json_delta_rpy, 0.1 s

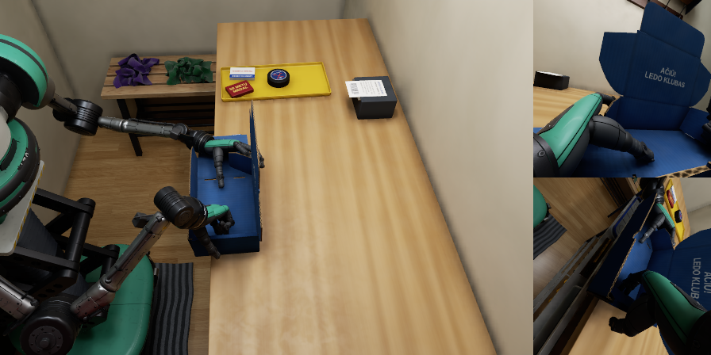R 549 -137 900, 33 -34 -88, 17 94 -29, 53, tips 16 15 124, 23 84 125, 7 84 125, -10 41 63, -21 40 57. L 604 87 884, 42 -81 -41, -84 -18 -50, 96, tips 39 10 122, 24 -108 123, 6 -106 125, -10 -40 66, -22 -39 60. Base. Camera 635 -650 1775, 3 63 -78, 100 -5 0

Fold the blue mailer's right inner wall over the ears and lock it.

{"right": {"position": {"x": 2.0, "y": 0.9, "z": -0.7}, "rotation": {"roll": -0.8, "pitch": 0.2, "yaw": 1.8}, "grip": 0.48, "thumb": {"thumb_x": 0.0, "thumb_y": 2.8, "thumb_z": 0.1}, "index": {"index_x": 0.0, "index_y": -2.8, "index_z": 0.5}, "middle": {"middle_x": -0.1, "middle_y": -2.5, "middle_z": 0.1}}}
